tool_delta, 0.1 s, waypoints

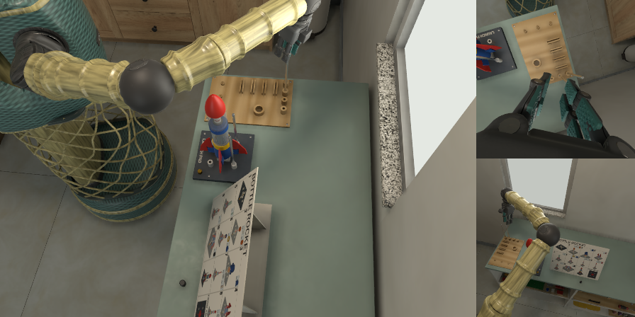R 92 965 886, -15 98 13, 65 0 76, 29. Base. Camera 1236, -5 88 47, 100 6 0

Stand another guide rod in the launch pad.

R499516505498501507500 B500500500
